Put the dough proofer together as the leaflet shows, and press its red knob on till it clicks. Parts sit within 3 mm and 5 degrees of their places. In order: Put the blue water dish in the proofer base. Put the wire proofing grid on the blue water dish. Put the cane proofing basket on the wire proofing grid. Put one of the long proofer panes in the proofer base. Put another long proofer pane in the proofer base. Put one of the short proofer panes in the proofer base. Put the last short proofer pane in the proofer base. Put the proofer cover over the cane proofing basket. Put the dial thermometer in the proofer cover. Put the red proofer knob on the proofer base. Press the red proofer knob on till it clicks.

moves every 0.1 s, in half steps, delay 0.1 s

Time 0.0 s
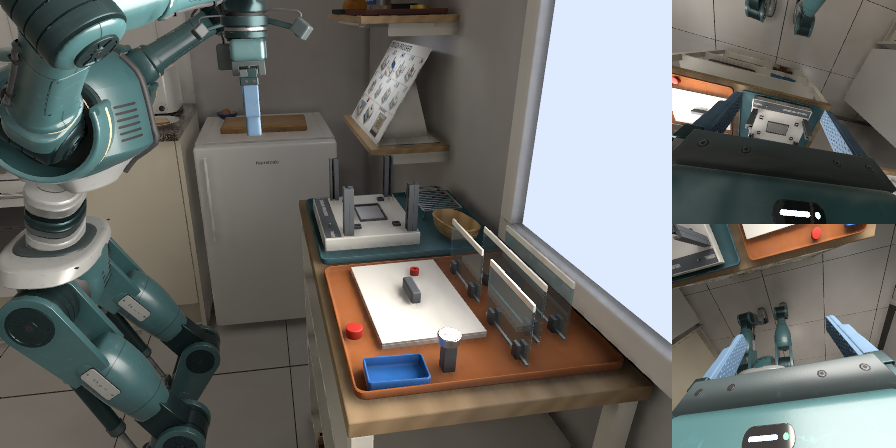C524 R466543445499600500517500401110e436499378 L453544512500600500483500599110e429502582

hold
B502498497
B506494487
B512488474
B518482461
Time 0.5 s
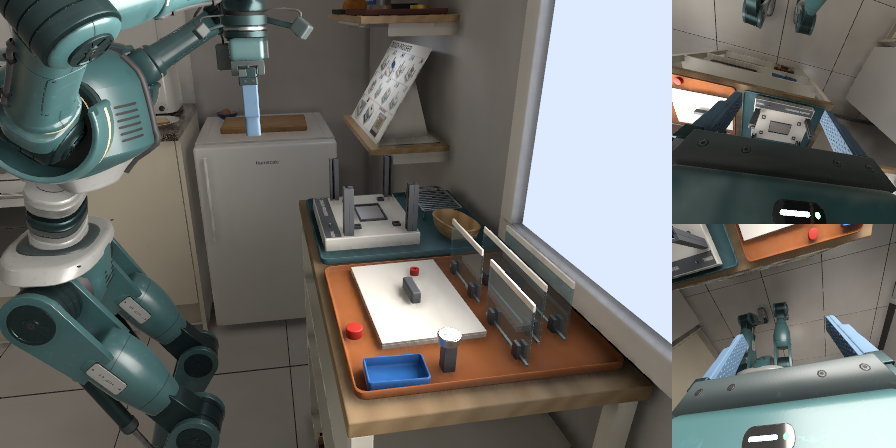C524 R467543442499600500515500401110e435499376 L455544509501600499486501599110e431502581

B523476450
B527471441
B531467433
B534465426
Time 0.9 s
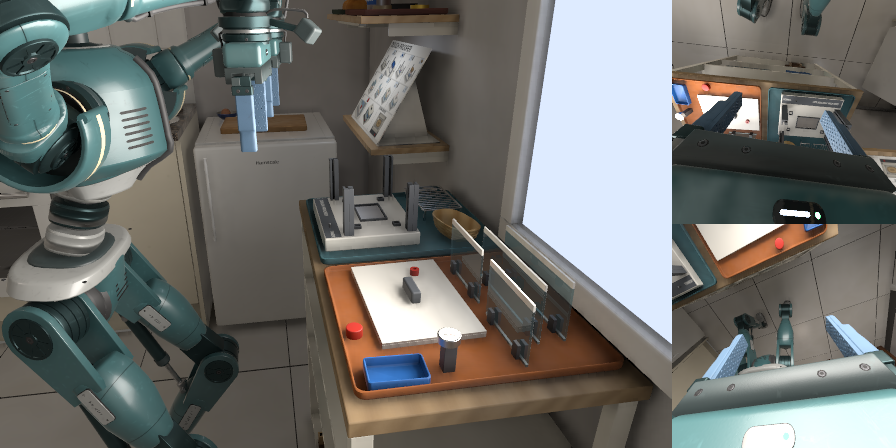C524 R471543419499600500500500400110e430499360 L470544487500600499501501600110e454502563

B535462421
B535461420
B535461421
B534464425
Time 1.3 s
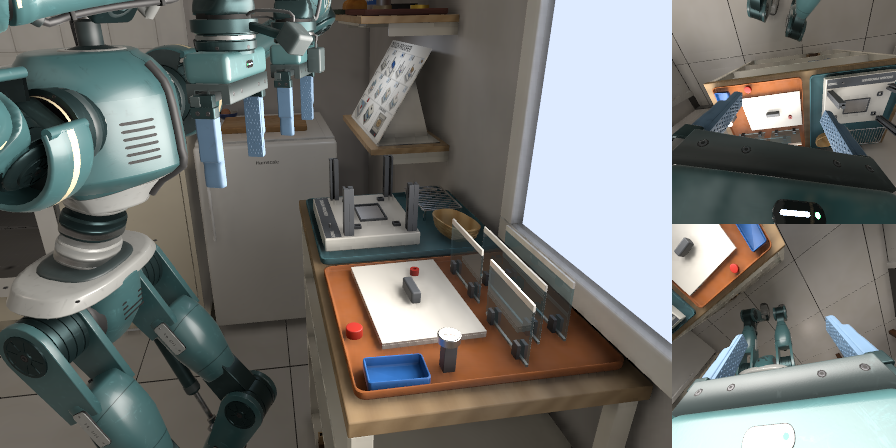C524 R470543383499600500477500403110e417499336 L484544450500600500523500597110e486502529

B532466429
B528470437
B524474446
B520479456
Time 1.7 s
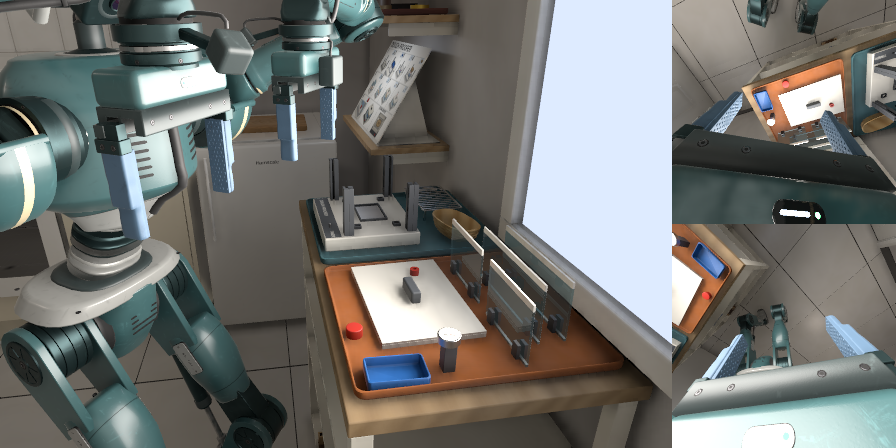C524 R463543353499600500458500409110e401499317 L490544416500600500542500591110e508502492

B514485469
B509492482
hold
hold
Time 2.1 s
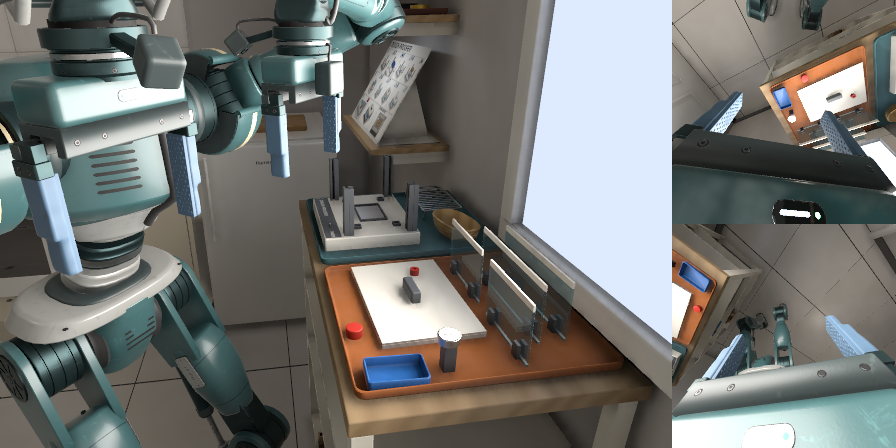C524 R458543341499600501451500413110e392499309 L490544402500600500549500587110e516501472

hold
hold
hold
hold
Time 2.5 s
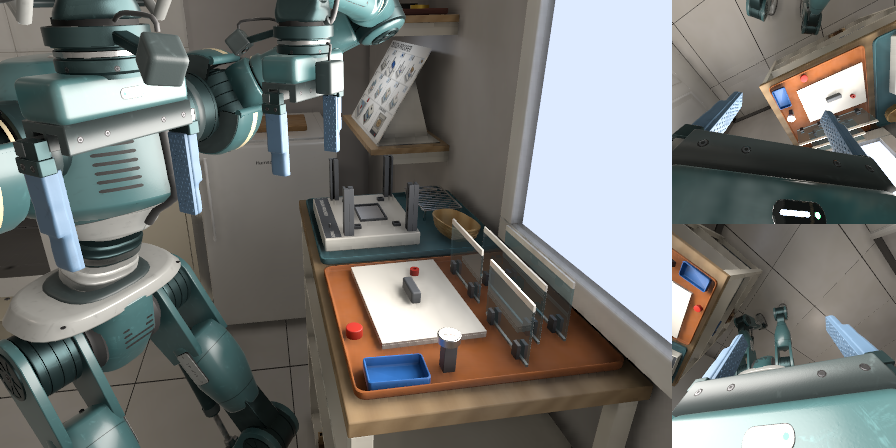C524 R458543342499600500451500413110e392499309 L490544403500600499549500587110e516502472

hold
L508500497500496500500
L517504492500492500500
L535522485500482500500
L550544477500474500500
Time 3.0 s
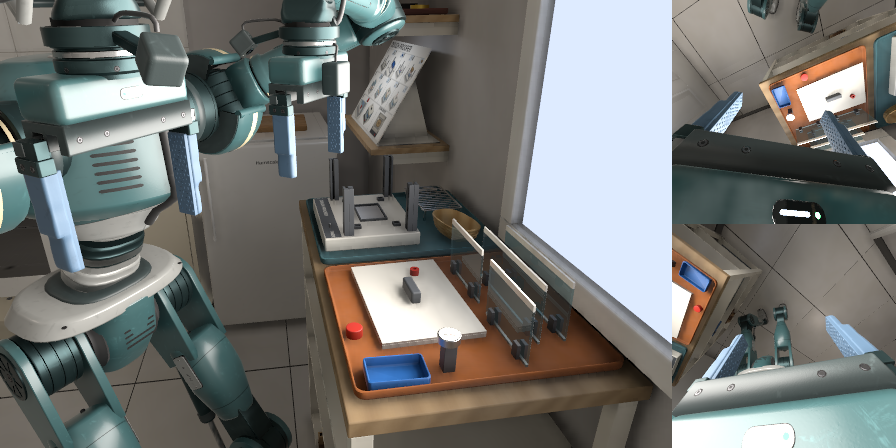C524 R458543342499600500451500413110e392499309 L493545401500600499546501589110e516502472

L564564472500466500500
L572574469500464500500
L572582469500464500500
L568588470500466498500e512538481
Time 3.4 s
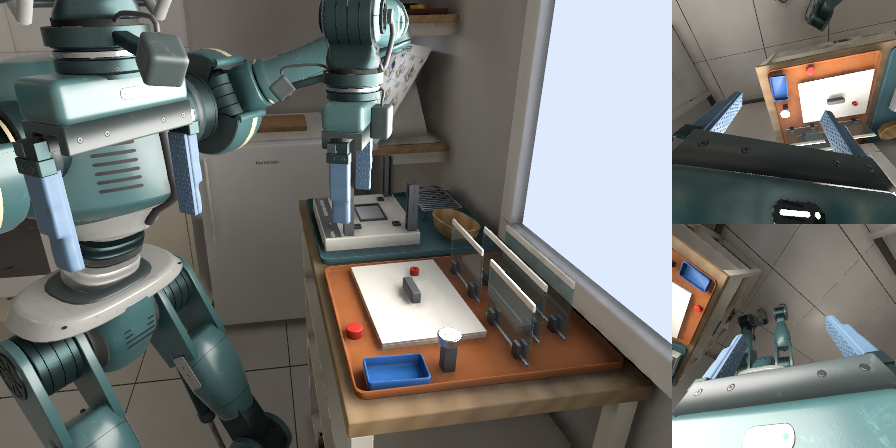C524 R458543342499600500451500413110e392499309 L506558395499600500523500597110e519508470

L560596474500468498500e510538479
L552600477500472498500e510542479
L543604482498478500500e510550481
L533606485498484500500e508550481
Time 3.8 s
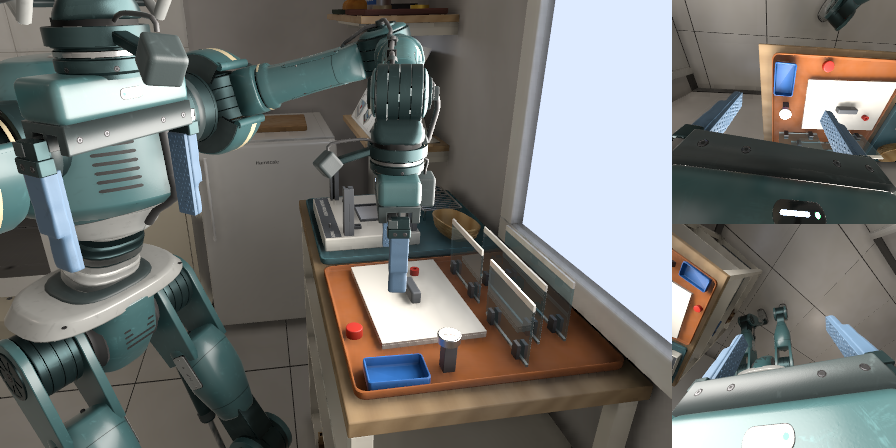C524 R458543342499600500451500413110e392499309 L518578390500600500501500600110e521517465

L525610490500488498500
L517610492500490498500
L510602495
L506590497
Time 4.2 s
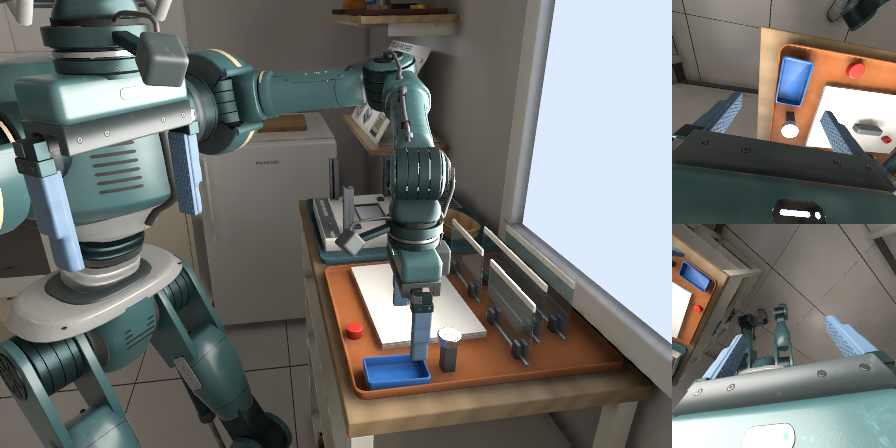C524 R458543342499600500451500413110e392500309 L523601388500600500492500600110e523528461

L502564498
L502540500500498500500
L500516500
hold
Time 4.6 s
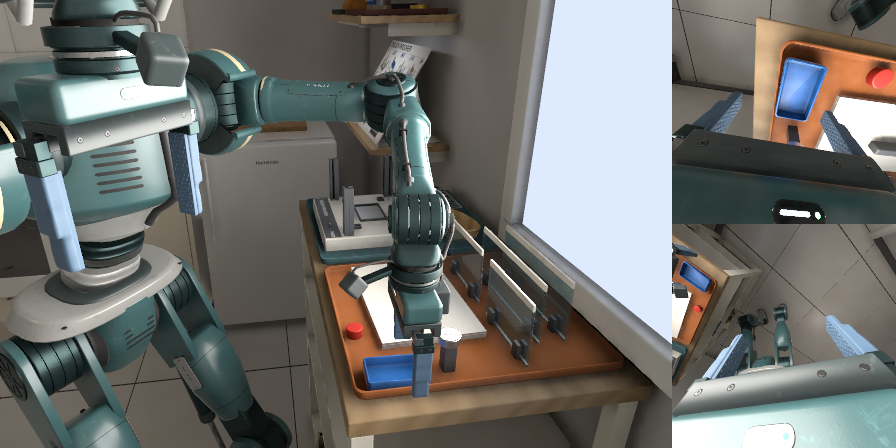C524 R458543342499600500451500413110e392500309 L524613387500600500491500600110e523536459

hold
hold
hold
L491504509498500500464e503494508
Re500492500 L482510518498498500500e504494518
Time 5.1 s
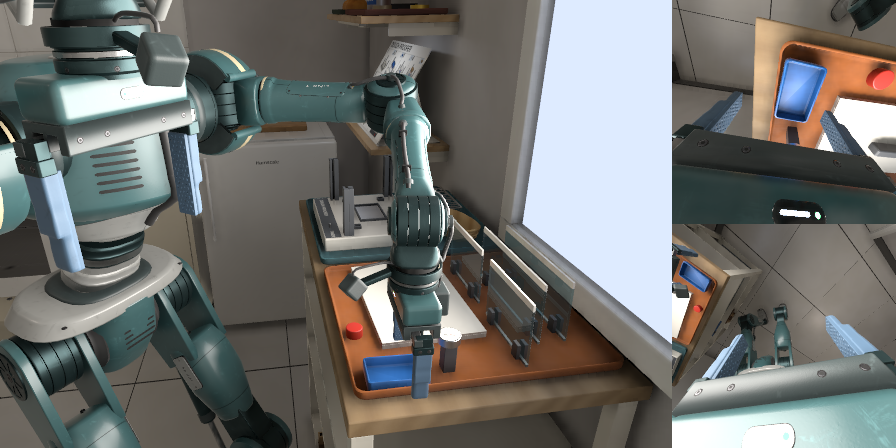C524 R458543342499600500451500413110e392500309 L524613387500600500491500600110e523537459

L478518520498498500500
L484522518498498500500
L491520509
L498518504
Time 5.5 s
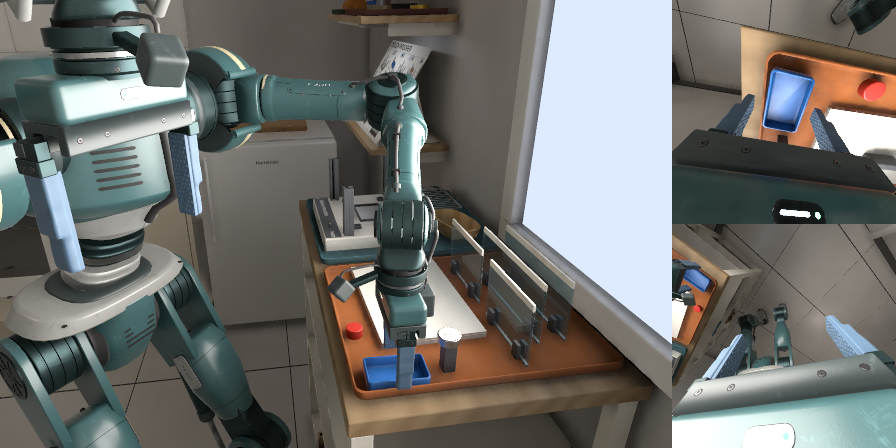C524 R458543342499600500451500413110e392499309 L520617391500600498490502599075e523537462

L498512500
hold
hold
L500500500500500500478
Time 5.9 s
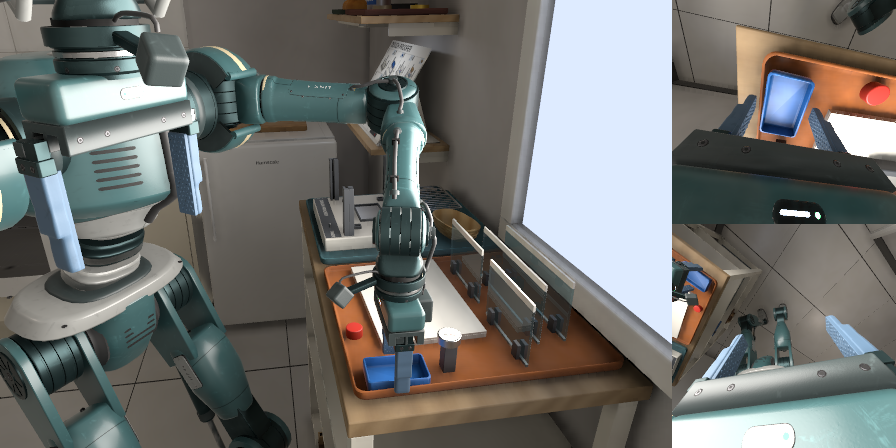C524 R458543342499600500451500413110e392499309 L520619391500600498490502599074e523538463

hold
hold
hold
hold
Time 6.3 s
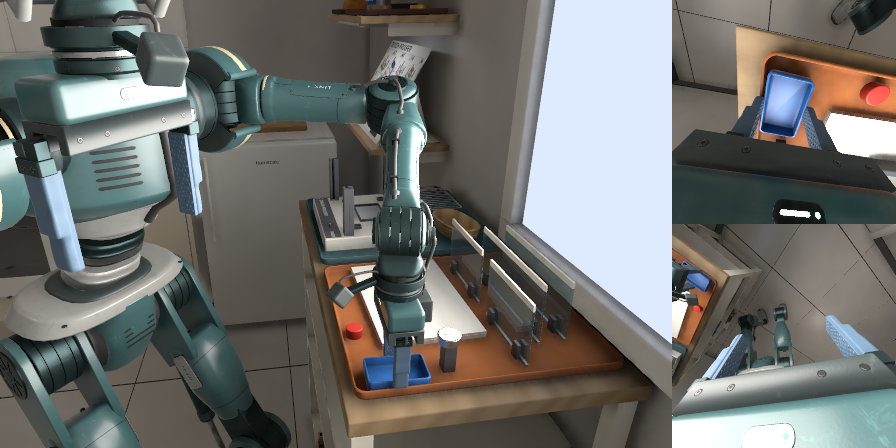C524 R458543342499600500451500413110e392499309 L520619391500600498490502599055e523538463

hold
L500498500500500500496
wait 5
L502486500
L502468502
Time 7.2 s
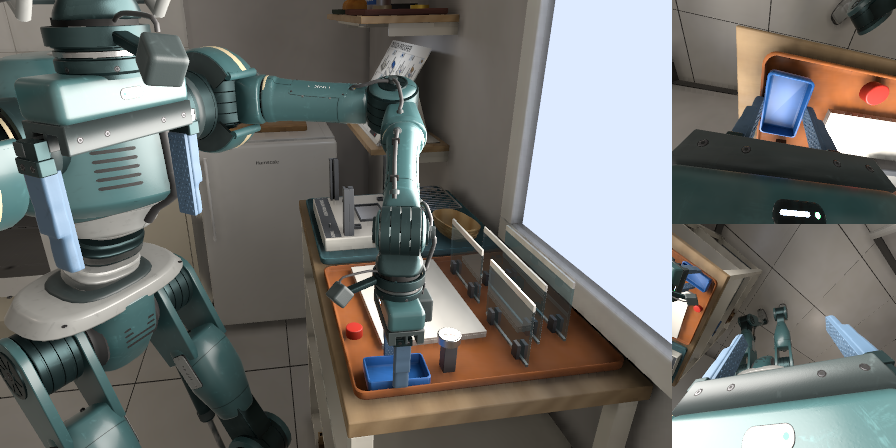C524 R458543342499600500451500413110e392499309 L520619391500600498490502599055e523538463

L501442506500502500500
L497422516500506500500e502456526
L499408532500510500500e500444542
L499410552502516502500
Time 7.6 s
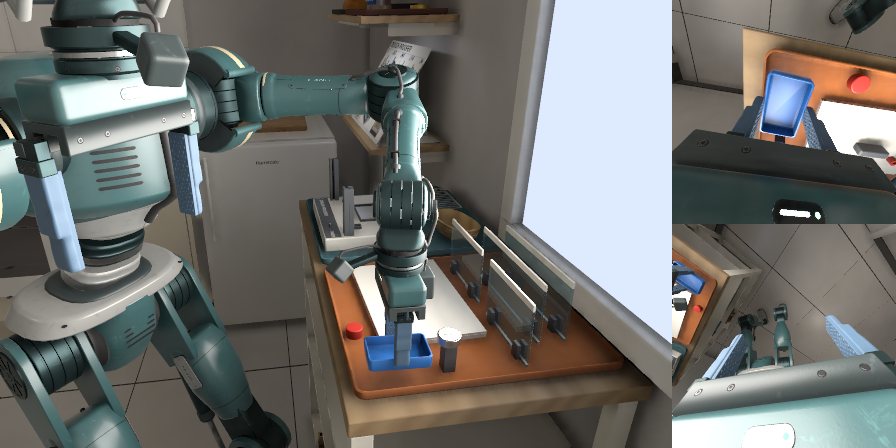C524 R458543342499600500451500413110e392499309 L520608393500600498492502600055e524532466

L498420570502522502500
L500428582500526500500
L501442594502528500500
L499452600502530502500
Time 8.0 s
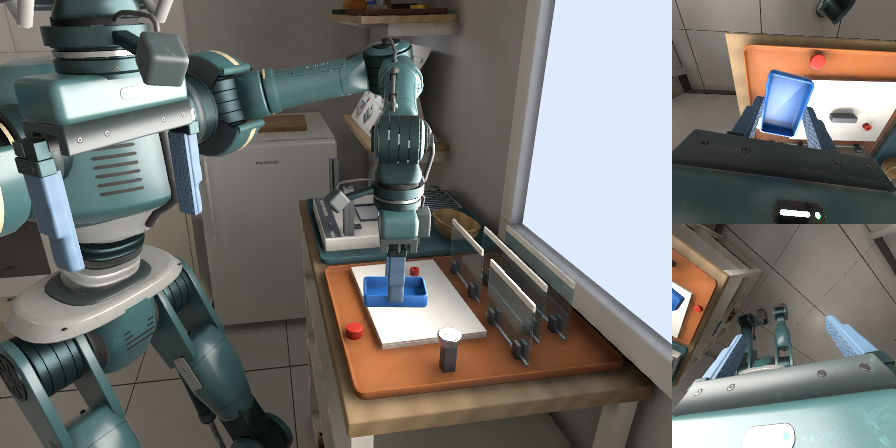C524 R458543342499600500451500413110e392500309 L520591406500600498506502600055e523524482

L499462602502532502500e475490603
L500470606502534500500
L500476608502534500500
L498482609502534500500
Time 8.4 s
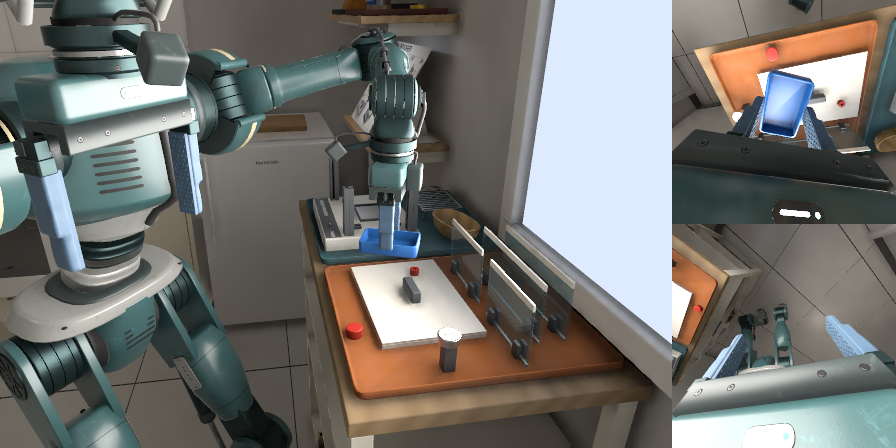C524 R458543342499600500451500413110e392499309 L520582428500600498529502596055e518522503

L500484608502536500500
L500488610502536500500
L500490612502534500500
L500494610502534500500
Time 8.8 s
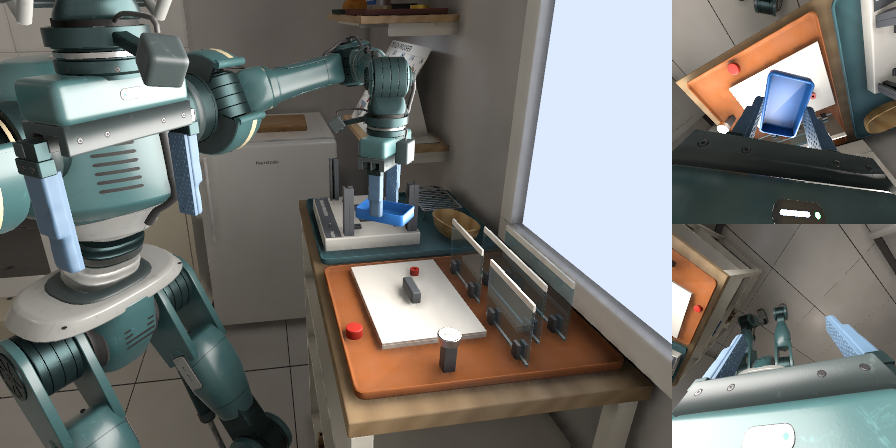C524 R458543342499600500451500413110e392499309 L519579450500600499552501585055e507527525

L500498610502536500500
L500500610502536500500
L500500610502534500500
L500504610502534500500
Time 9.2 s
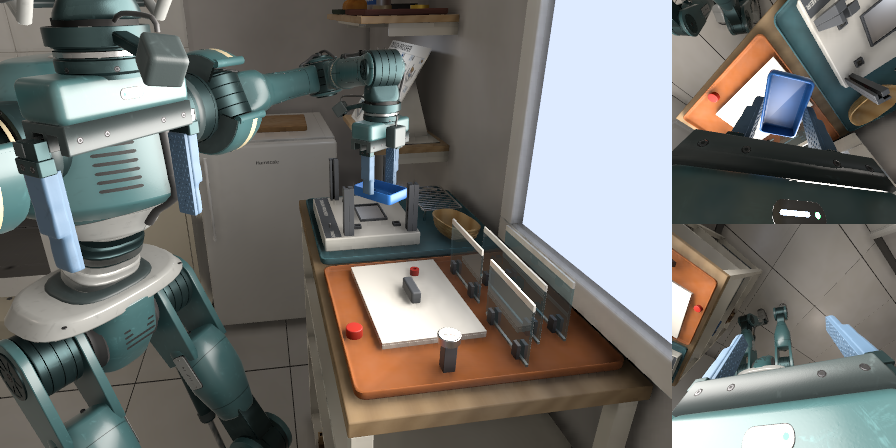C524 R458543342499600500451500413110e392499309 L519578473501600499572500570055e489536542

L500508610502534500500e415550534
L500514610500534500500e412544528
L500520608500534500500e416520522
L500526608502534500500e414490522
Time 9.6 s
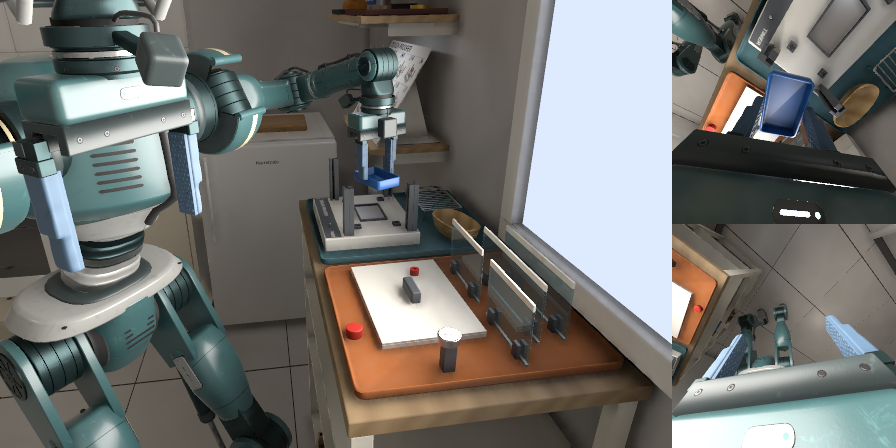C524 R458543342499600500451500413110e392499309 L519579496501600499587500550055e470546550

L500532606502534500500e423488515
L501542600502532500500e433496510
L502558588500528498500
L501572576500524498500
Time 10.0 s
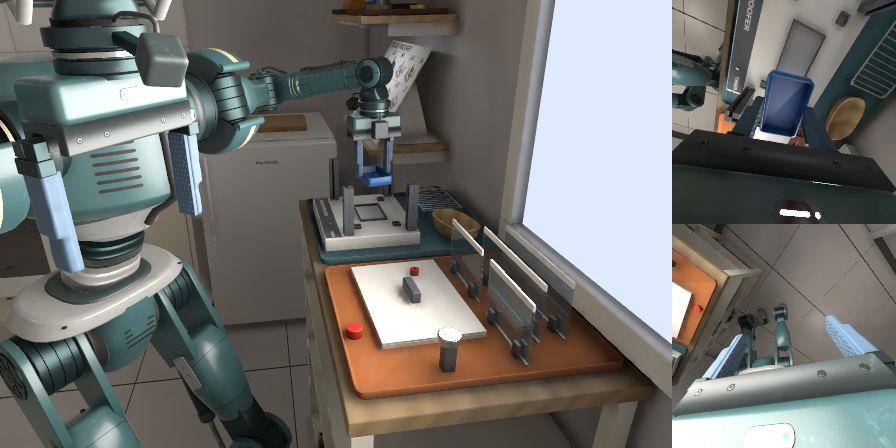C524 R458543342499600500451500413110e392499309 L520586518500600499596500528055e454545553

L499576554502518500500
L499574530502512500500e488508499
L501556512e498510498
L500534504e496502500
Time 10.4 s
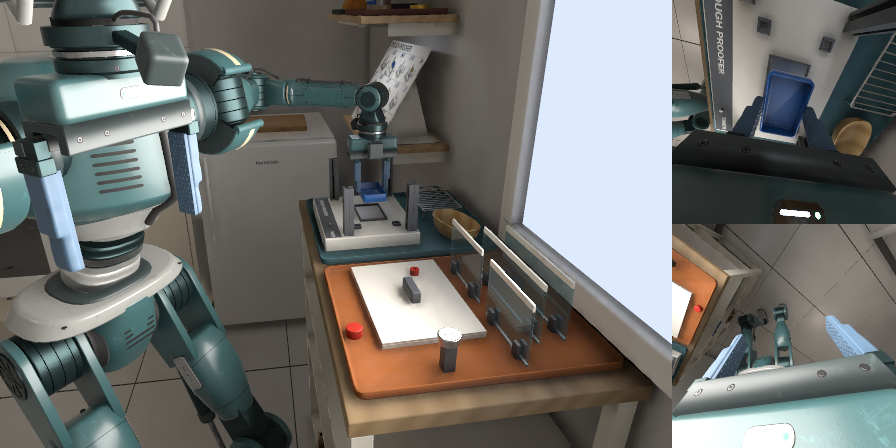C524 R458543342499600500451500413110e392499309 L520602530501600500599499515055e448545554

L500516500e502500500
hold
hold
hold
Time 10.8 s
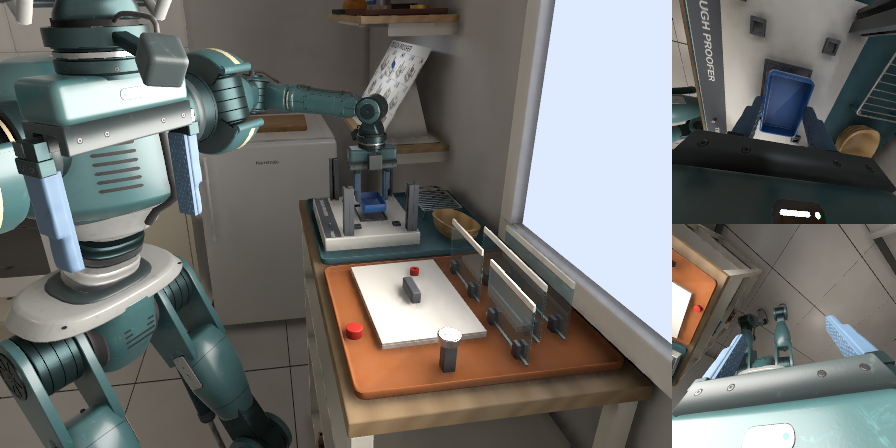C524 R458543342499600500451500413110e392499309 L520606531501600500599499514055e448546554

hold
L498502500
L496506500
L496510500
L498510500
L498510500500498500500
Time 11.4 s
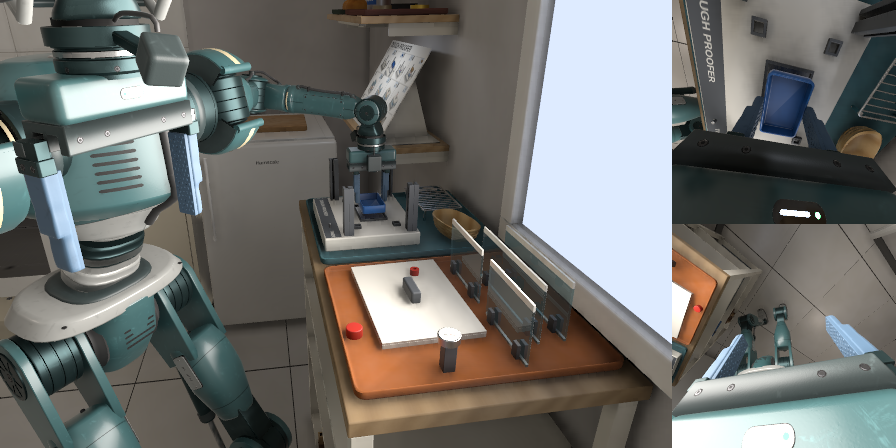C524 R458543342499600500451500413110e392499309 L519607531501600500599499514055e448546554

L498512500
L498512500
L498512500
L500512500
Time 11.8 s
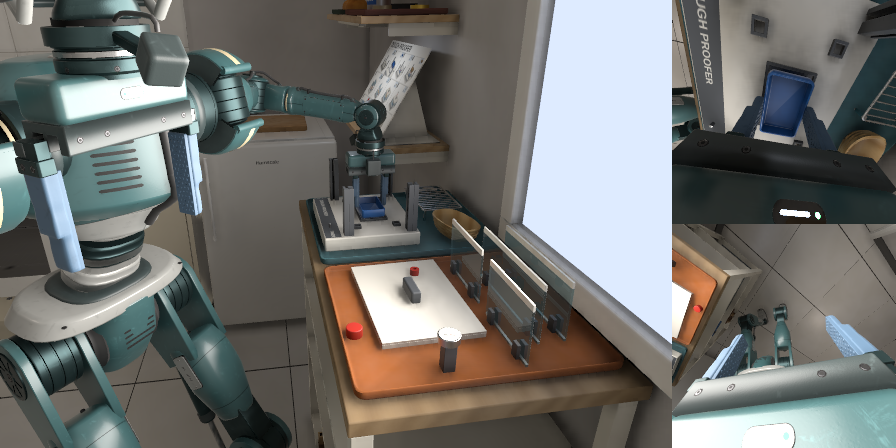C524 R458543342499600500451500413110e392499309 L519610531501600499599499515055e447546554

hold
hold
L500500500
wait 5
L500500502500500500513
hold
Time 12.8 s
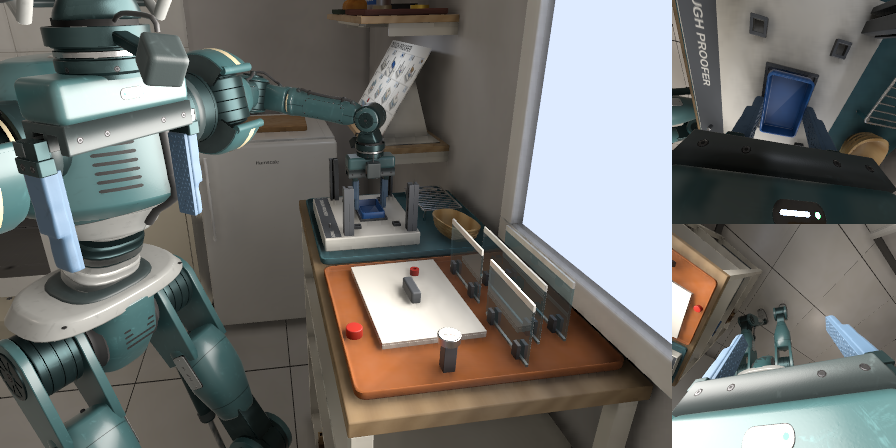C524 R458543342499600500451500413110e392499309 L519611531501600499599499515055e448546554

hold
hold
hold
hold
L500486500
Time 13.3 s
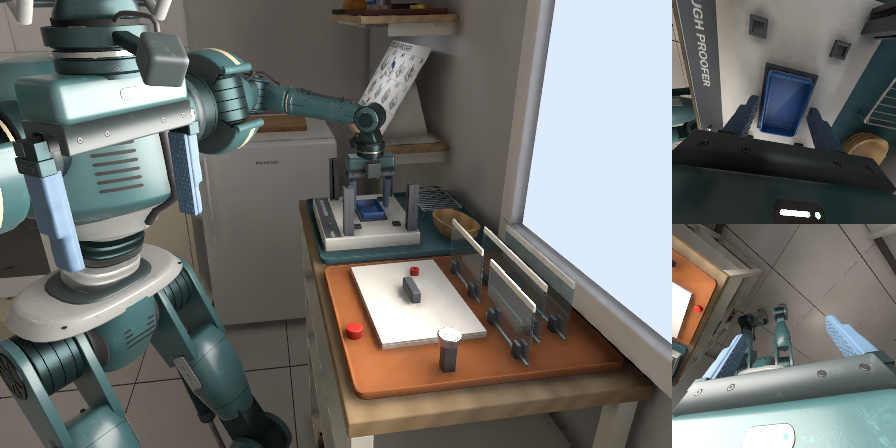C524 R458543342499600500451500413110e392499309 L519611531501600499599499515068e448546554

L504470502
L525458514
L549458530500500500540
L574472545500500500540
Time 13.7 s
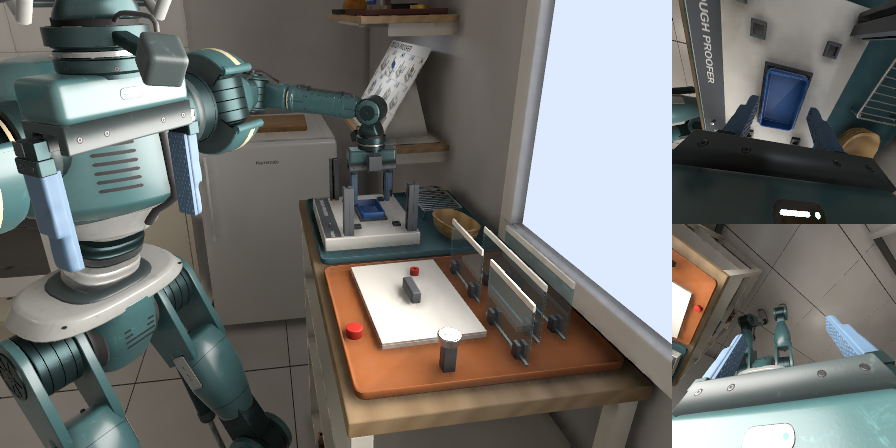C524 R458543342499600500451500413110e392499309 L521606532501600500599499515068e449545554

L587490554500500500536e574494493
L596506558e585496486
L598514559
L596518561
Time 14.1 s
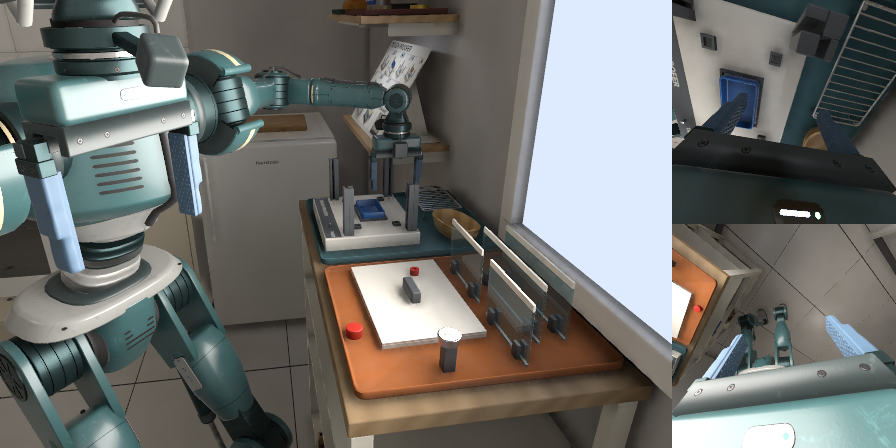C524 R458543342499600500451500413110e392499309 L538603542501600499599500515101e463544552

L592524560
L581524551
L566524542
L543524528
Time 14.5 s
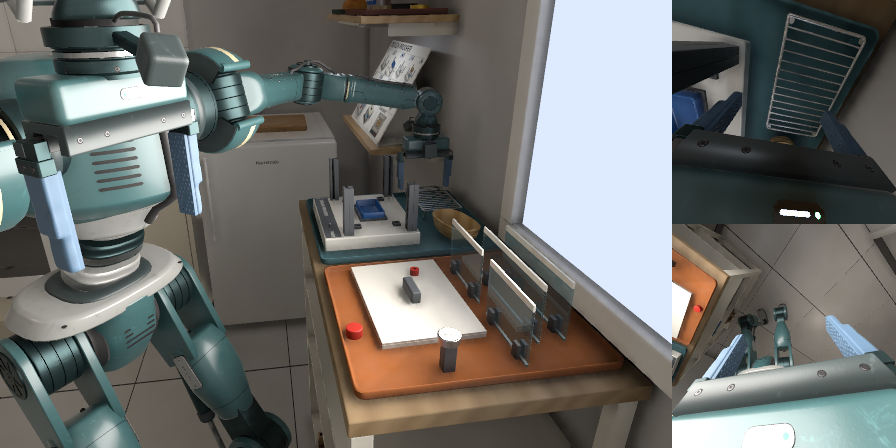C524 R458543342499600500451500413110e392499309 L557607554501600498599500515110e483539545

L519520514
L507514505
hold
hold
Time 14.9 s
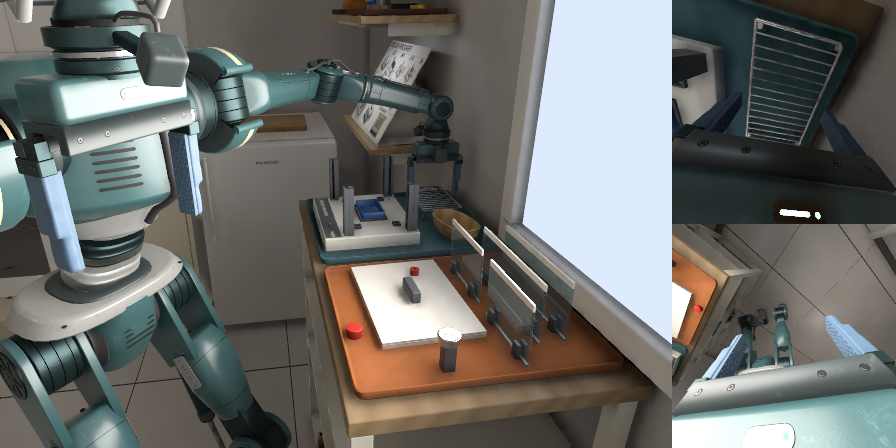C524 R458543342499600500451500413110e392499309 L563611557501600499599499515110e491538540

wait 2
L498502502
L498506502502502500500
L498512502
L498512502
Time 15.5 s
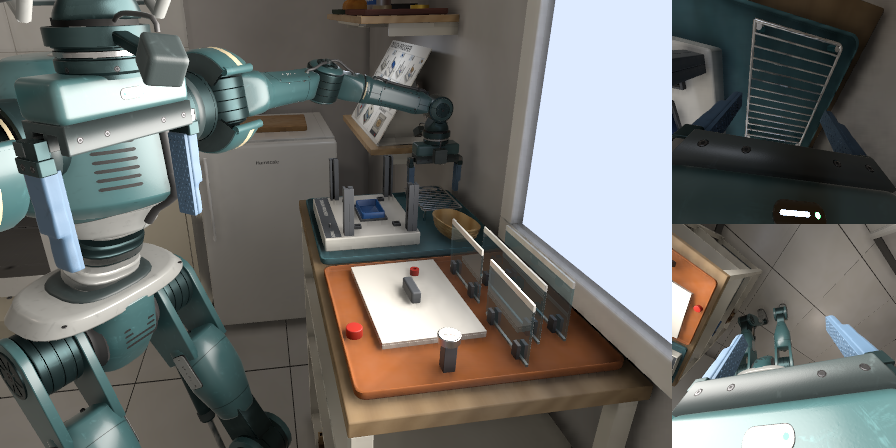C524 R458543342499600500451500413110e392499309 L563612557501600499599499515110e491538540

L500512502
L500512500
L500512500
L500512500
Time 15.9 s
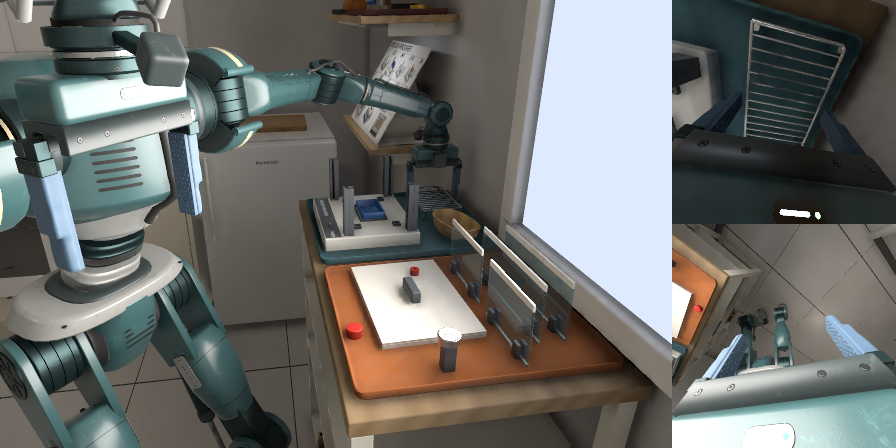C524 R458543342499600500451500413110e392499309 L562614558501600500599499514110e492538540

L500512500
L500510500
L500506500
hold
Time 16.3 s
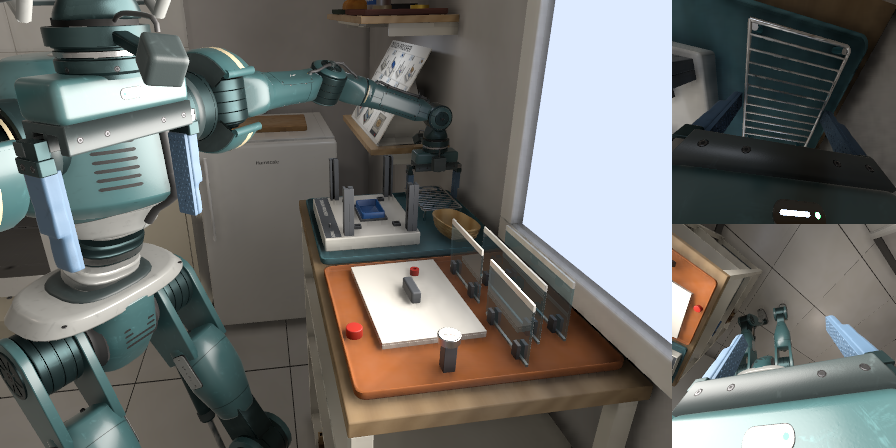C524 R458543342499600500451500413110e392499309 L562617558501600500599499514110e493539539

hold
L500500500500500500490
hold
hold
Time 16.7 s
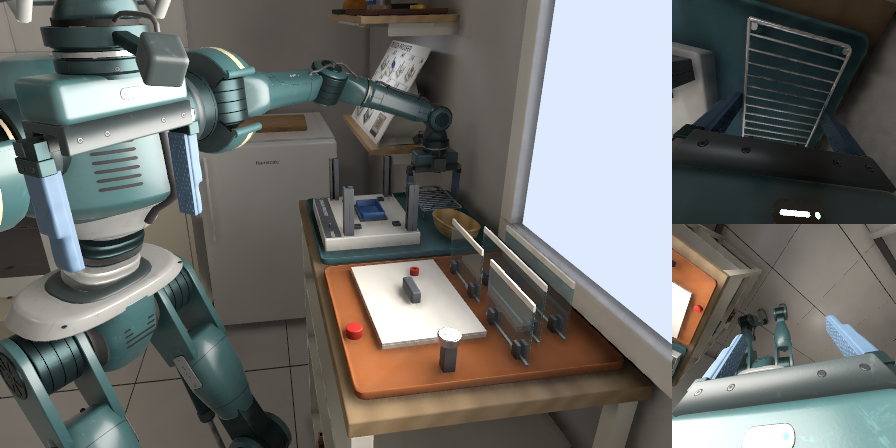C524 R458543342499600500451500413110e392499309 L562617558501600500599499514105e493539539

L502500500500500500494
hold
hold
hold
L500488500
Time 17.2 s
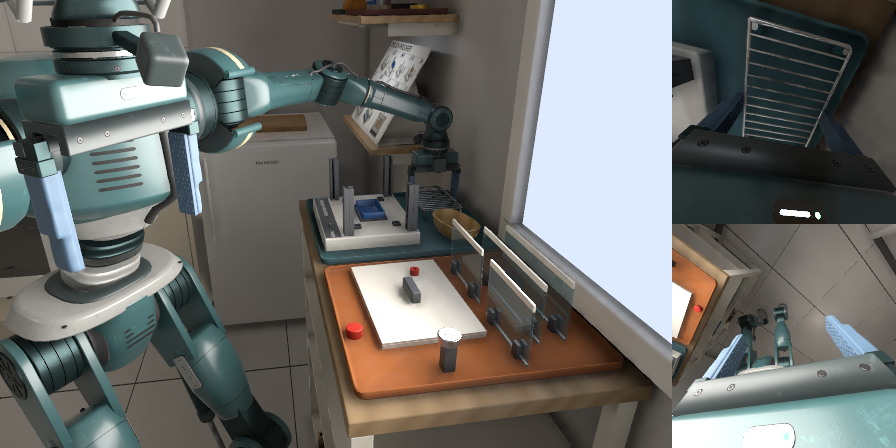C524 R458543342499600500451500413110e392499309 L563617558501600500599499514103e493539539

L500472500
L500450498
L498430498
L498410496
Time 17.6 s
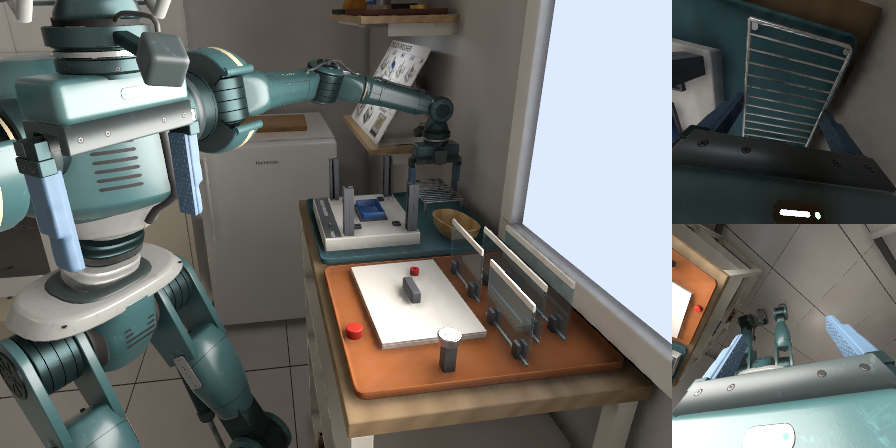C524 R458543342499600500451500413110e392499309 L563610558501600500599499514103e491538540

L495398494
L491390491
L483392488
L472398478e479508510
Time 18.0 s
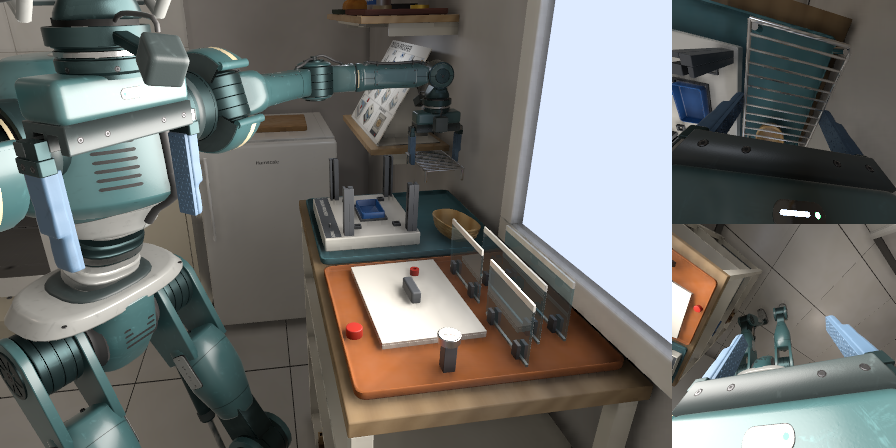C524 R458543342499600500451500413110e392499309 L561588556502600500599498514103e487537543

L459412472e473514513
L442442461e458524520
L428472454e444532523
L415494448e432536524
